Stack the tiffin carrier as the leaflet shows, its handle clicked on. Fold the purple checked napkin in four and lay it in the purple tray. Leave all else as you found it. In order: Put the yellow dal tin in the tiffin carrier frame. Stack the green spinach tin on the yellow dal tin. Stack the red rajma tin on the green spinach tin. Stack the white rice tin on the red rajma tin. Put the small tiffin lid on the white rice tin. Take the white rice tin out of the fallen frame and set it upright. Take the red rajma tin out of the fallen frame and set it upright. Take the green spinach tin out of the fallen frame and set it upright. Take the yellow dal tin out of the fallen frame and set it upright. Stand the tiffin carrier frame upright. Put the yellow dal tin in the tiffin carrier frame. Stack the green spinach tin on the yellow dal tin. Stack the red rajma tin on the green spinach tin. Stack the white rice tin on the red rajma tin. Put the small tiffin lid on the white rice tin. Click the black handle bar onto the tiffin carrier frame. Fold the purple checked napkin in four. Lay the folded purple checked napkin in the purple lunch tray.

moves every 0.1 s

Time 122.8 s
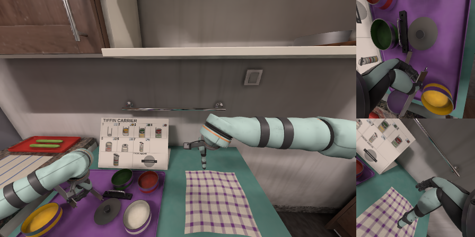C525 R524582338500600500503500600081t513490603i518589604m503590605e594533289 L398619318433564462469429437007t513467602i517449604m504446604e378578261

Lt500504502i500498501m500500501
Lt501486494i500510496m500507498
Lt504471482i499521489m500512495
Lt508461467i499530481m500518491
Lt507463470m500514493
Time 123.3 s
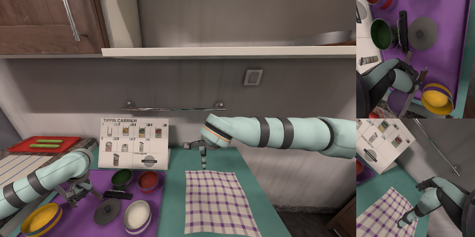C525 R524582338500600500503500600081t513490603i518589604m503590605e594533289 L398619318433563462469429437000t514463601i518453603m505452603e378578261

Lt507463469i498529481m500514493
Lt507463468
hold
hold
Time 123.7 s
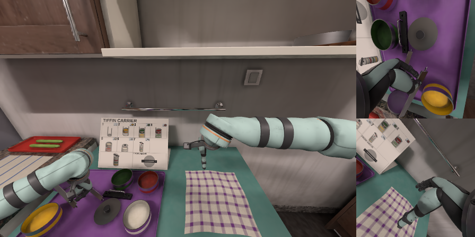C525 R524582338500600500503500600081t513490603i518589604m503590605e594533289 L398619318433564462468429437000t513463601i518454603m500453603e378578261

hold
hold
L500499499
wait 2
L500496499500500498500
L499491499499500495500m504514492
